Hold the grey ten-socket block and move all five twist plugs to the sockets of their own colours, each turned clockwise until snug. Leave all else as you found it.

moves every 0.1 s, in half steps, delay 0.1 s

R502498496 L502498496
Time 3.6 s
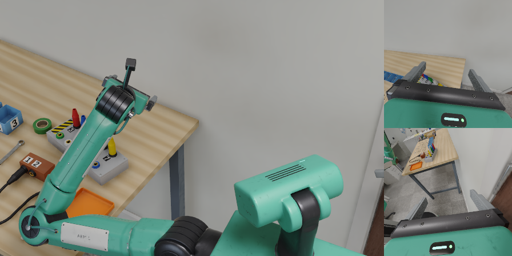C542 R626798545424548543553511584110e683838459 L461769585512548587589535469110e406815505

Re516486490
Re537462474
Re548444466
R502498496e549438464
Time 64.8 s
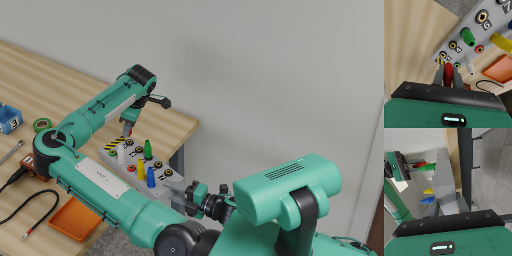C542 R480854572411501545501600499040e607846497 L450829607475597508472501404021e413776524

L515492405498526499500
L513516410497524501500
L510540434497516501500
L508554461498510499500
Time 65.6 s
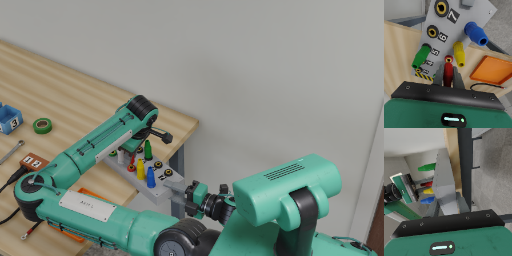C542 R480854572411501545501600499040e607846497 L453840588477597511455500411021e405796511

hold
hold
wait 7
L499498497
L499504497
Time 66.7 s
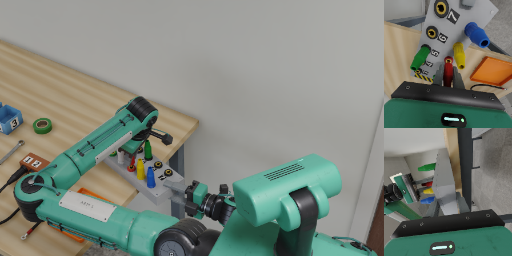C542 R480854572411501545501600499040e607846497 L453841588477597511455500411021e405796511

L499506497500498500500
L500506496
L502506496502502501500
L502508496502506501500
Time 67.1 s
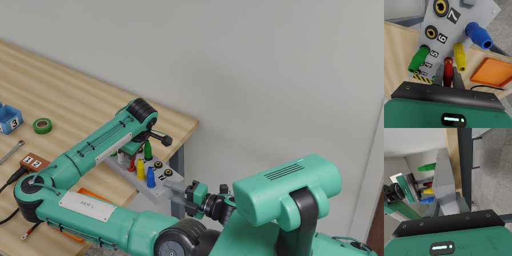C542 R480854572411501545500600499040e607846497 L453843588477597512455500411021e405796510

L501510498500502500500
L499508497500494500500
L499506497500492500500
L499508497500500500500
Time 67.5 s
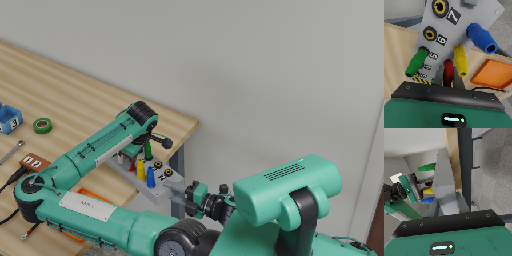C542 R480854572411501545501600499040e607846497 L452845588477597511457500410021e405796510

L499508497
L499510497
L499510497
hold
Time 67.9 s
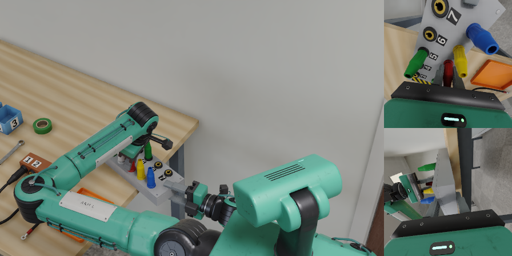C542 R480855572411500545500600499040e606847496 L453845588477597512455500410021e405796510

hold
L499508497500512500500
L501506498500526500500
L501506498500546500500
L503506499500566500500
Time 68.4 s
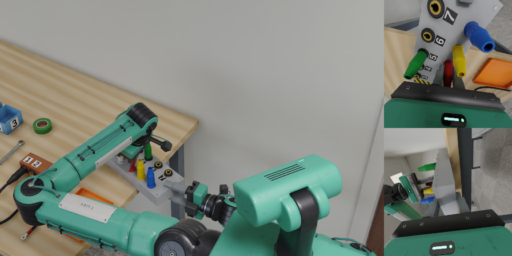C542 R480854572411501545500600499040e606846496 L453845588479597515444500417021e404800508

L504504497500574500500
L504504497500576500500
L504504497500576500500e494528471
L504504495499578502500
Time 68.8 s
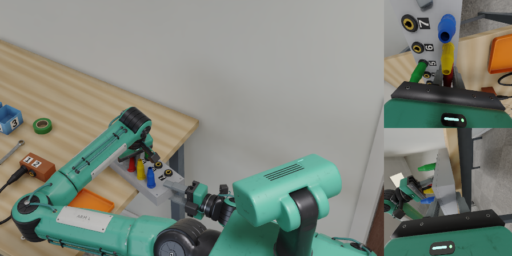C542 R480854572411501545500600499040e607846496 L453845588489597524409500458021e403809501

L504504495499578502500
L503502495499578502500
L503502495500578500500
L503502495499576502500
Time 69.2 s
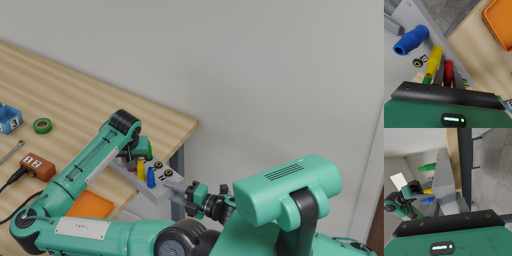C542 R480854572410501545501600499040e607846497 L454845588504597526401500513021e403814497

L503502495499576502500
L503502495499572502500e497492501
L501502494499562502500
L501502494499550502500
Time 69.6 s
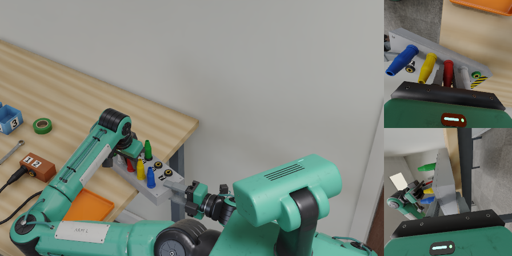C542 R480854572410501545501600499040e607846497 L454845588516596521421500561021e403814496

L500502496499534502500
L500502496499522502500
L500498496499518502500
L500496496500516500500
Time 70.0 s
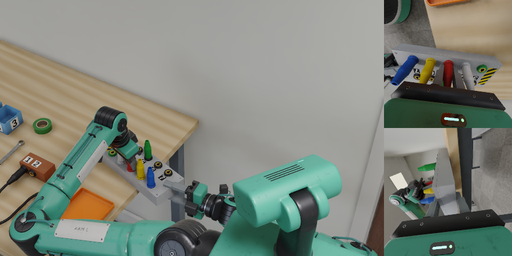C542 R480854572410501545501600499040e607846497 L454845588520597517436500577021e403813497

hold
hold
L502498496502504501511
hold
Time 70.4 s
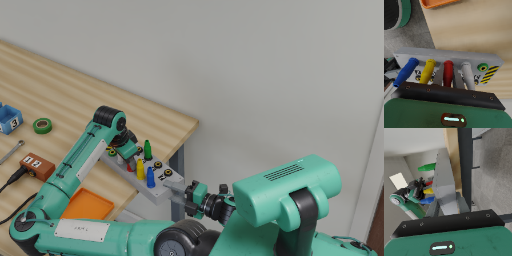C542 R480854572410501545501600499040e607846497 L454845588521597516439500580021e403813497

L502494496
L501486498
L501468498500500500500
L501448498
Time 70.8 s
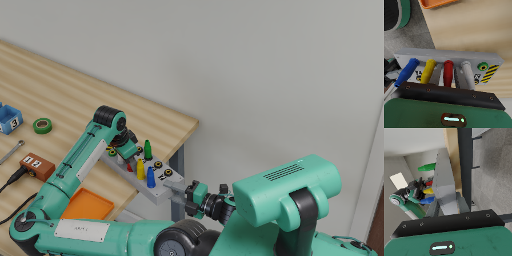C542 R480854572410501544501600499040e607846497 L454844588521597516441500580032e403813498

L503424499
L511412505
L533428527500498500500
L554460549
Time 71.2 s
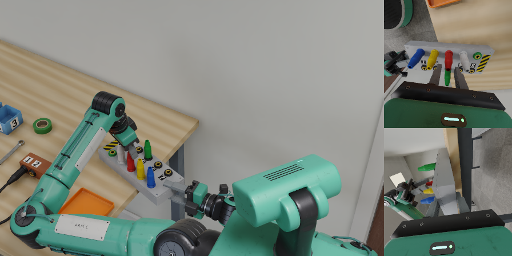C542 R480854572410501544501600499040e607846497 L456828589521596516440500580032e404805505

L555490551499498502500
L541508538500498500500
L522512519
L509510504
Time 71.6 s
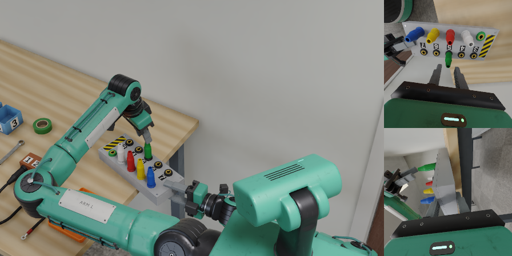C542 R480854572410501544501600499040e607846497 L466827599520597515439500579032e406792513

hold
hold
hold
hold
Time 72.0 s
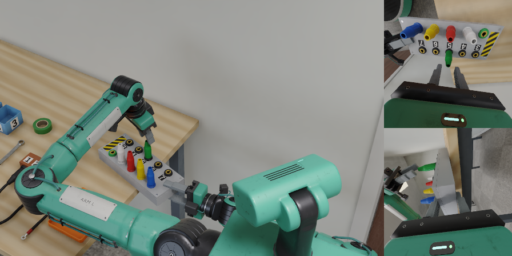C542 R480854572410501544501600499040e607846497 L466828599521597516439500579032e406792513

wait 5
L503510499
L503526499
L503548499500498500500
L502562496
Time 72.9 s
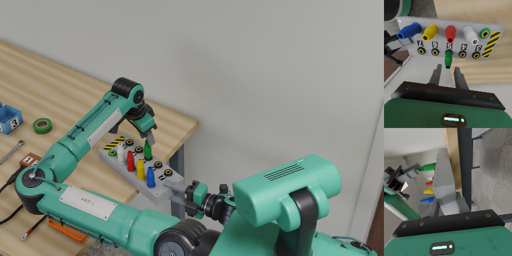C542 R480854572410501544501600499040e607846497 L467833600521597516439500579032e406792513

L502558496
L500544496
L502524496
L502512496502500501468
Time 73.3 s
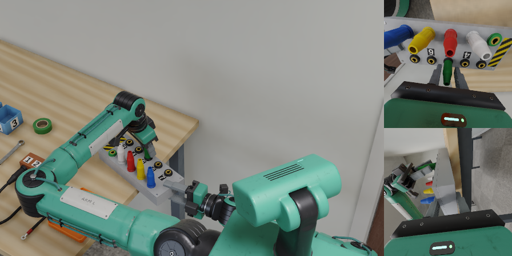C542 R480854572410501544501600499040e607846497 L467845600520597515439500579032e406794512

hold
L500498496500500500500
hold
L499498497500498500500
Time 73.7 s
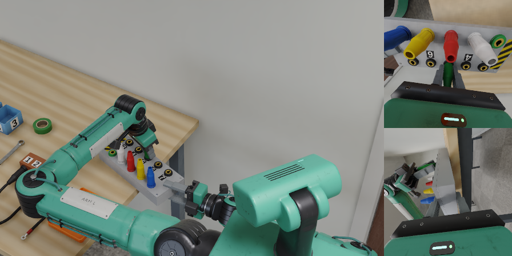C542 R480854572410501544501600499040e607846497 L467845600520597516439500579021e406794512

L499498497500490500500
L499498497500480500500
L499498497500458500500
L498498499500440500500
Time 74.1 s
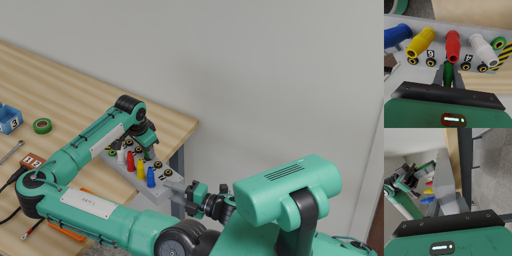C542 R480854572410501544501600499040e607846497 L467845600519597518431500572021e405795512

L498498499500430500500
L498498499500426500500
L499498497500424500500
L499498497500426500500
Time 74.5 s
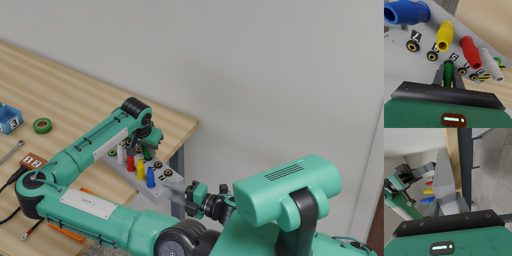C542 R480854572410501544500600499040e607846497 L466845600507597525404500529021e406793513

L499498497502426501500
L497498496502424501500
L497496496502426501500
L498496495502426501500e518462531
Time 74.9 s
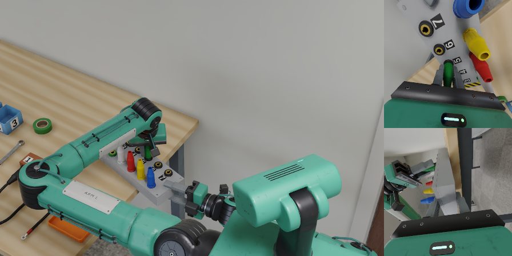C542 R480854572410501544500600499040e607846497 L466845600493597525404500473021e408786517

L500496496502426501500
L500494496501428503500e524464534
L500494496502436501500
L500494496502446501500
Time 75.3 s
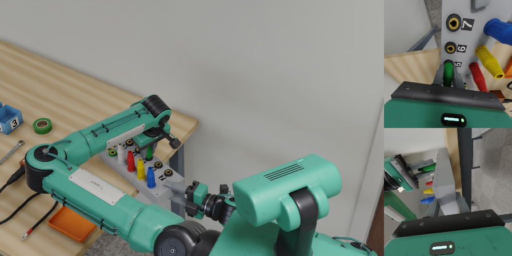C542 R480854572411501545501600499040e607846497 L465845600482597517431500428021e412780523

L500494496501462503500
L502492496501476503500
L501490498502492501500
L501490498501504498500
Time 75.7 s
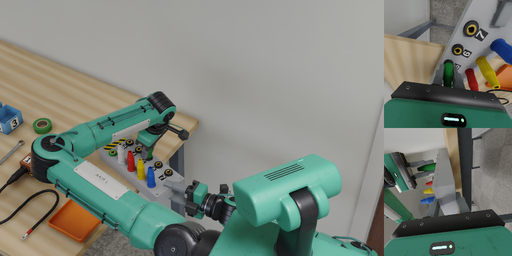C542 R480854572411501545501600499040e607846497 L465845600477596513451500413021e414777525

L502490496500506500500
L502490496502506501500
hold
hold
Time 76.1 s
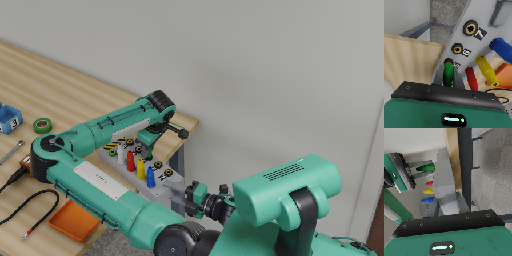C542 R480854572411501545501600499040e607846497 L465844600478596514447500415021e414777525

hold
L501490498
L501480498
L496472500
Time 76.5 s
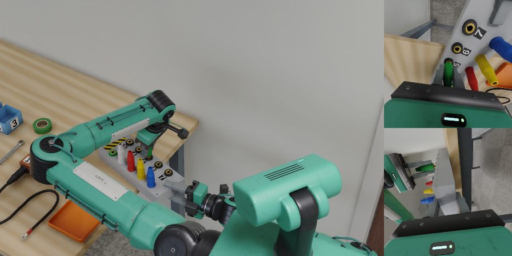C542 R480854572411501545501600499040e607846497 L465842600478597514447500415021e414777525

L485470508500500500500
L455474523
L428480538
L411486541
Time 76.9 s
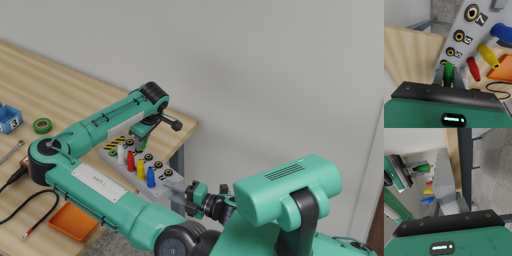C542 R480854572411501545501600499040e607846497 L456837605478597514447500415021e412778523

L413490533502502501500
L421496506
L437502478501502503500
L466512470501502503500
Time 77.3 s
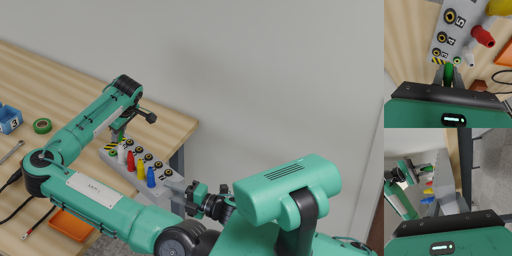C542 R480854572411501545501600499040e607846497 L439837608479597514446500416021e408786517

L489516477
L499512488
L501506494
L500502496
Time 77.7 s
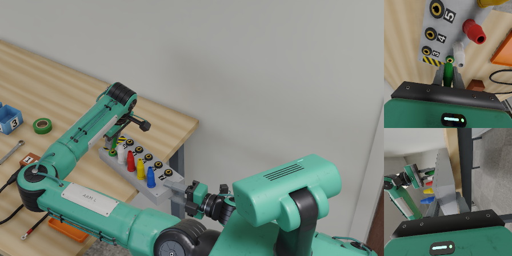C542 R480854572411501545501600499040e607846497 L437840605478596515446500416021e407791514

hold
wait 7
L500498496
L498502495
L498506495501498498500
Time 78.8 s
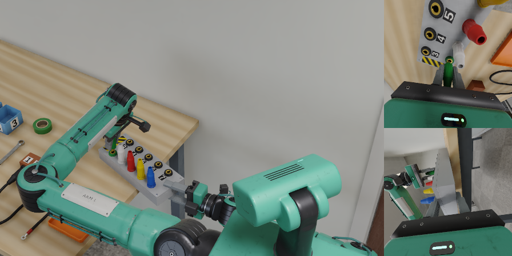C542 R480854572411501545501600499040e607846497 L437841605478596514446500416021e406791514

L500508496
L500508496500502500500
L500508496500506500500
L500512496500502500500
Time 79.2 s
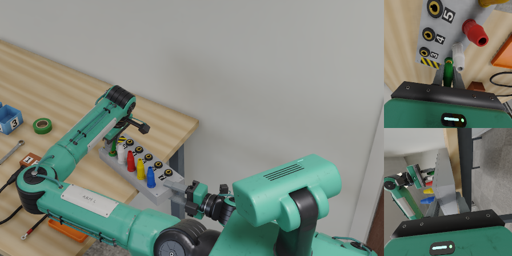C542 R480854572411501545501600499040e607846497 L437843605478596515445501416021e406792513

L500510496500494500500
hold
L499508497498500499500
L499508497498504499500
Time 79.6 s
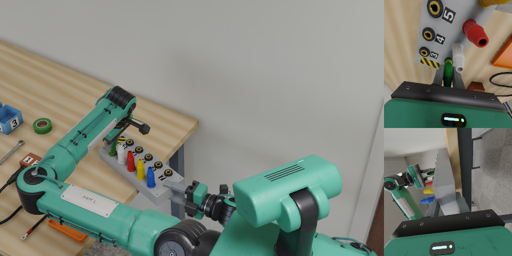C542 R480854572411501545500600499040e607846497 L437843605478596515447501415021e406792513

L499508497500502500500
L499508497500498500500
hold
hold
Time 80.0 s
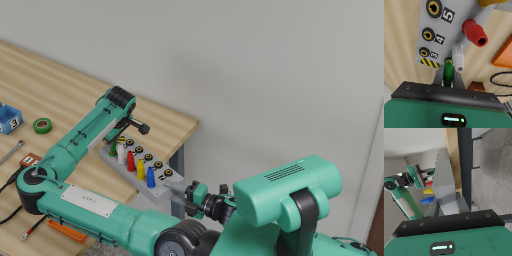C542 R480854572411501545501600499040e607846497 L437843605478597515446501416021e406792514

L499508497500502500500
L501506498500508500500
L501506498500512500500
L501504498500502500500
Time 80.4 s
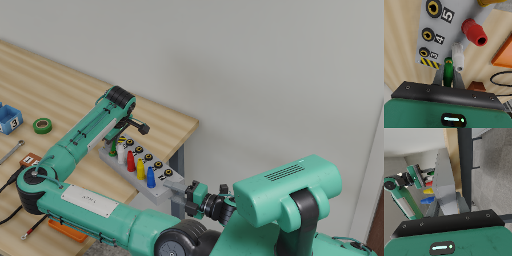C542 R480854572411501545501600499040e607846497 L437843605479596515443500418021e406792513

L500504496500490500500
L500504496500484500500
L500504496500484500500
L501504498500496500500
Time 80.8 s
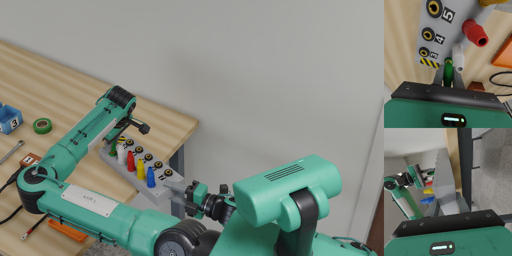C542 R480854572411501545501600499040e607846497 L437843605477596514449500414021e407791514

L501500498500510500500
L501500498
L502502496
hold
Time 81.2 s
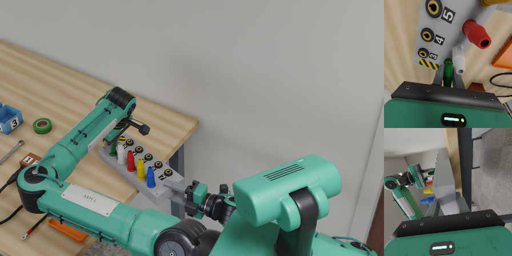C542 R480854572411501545501600499040e607846497 L437844605478597514447500415021e406791514

hold
hold
hold
L502500496
L502506496
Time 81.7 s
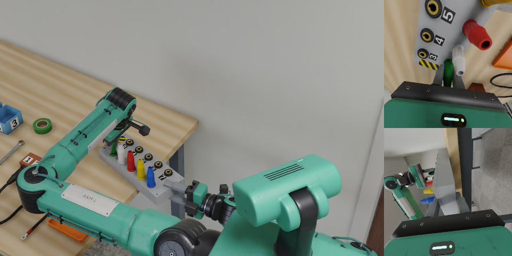C542 R480854572411501545501600499040e607846497 L437845605478597514447500415021e406792514

L502508496
L502508496
L500510496
hold
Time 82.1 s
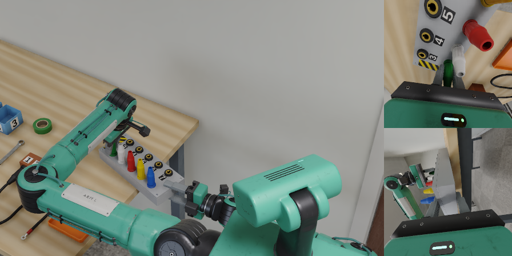C542 R480854572411501545500600499040e607846496 L437845605478596514447500415021e406791514

L499508497
hold
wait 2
L502506496500512500500
L502504496500528500500
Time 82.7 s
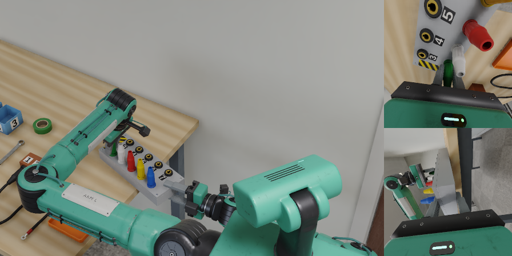C542 R480854572411501545501600499040e607846497 L437845605478597515444500417021e406792513

L504504497501548498500
L504504497501564498500
L504504497500574500500
L506504496500576500500
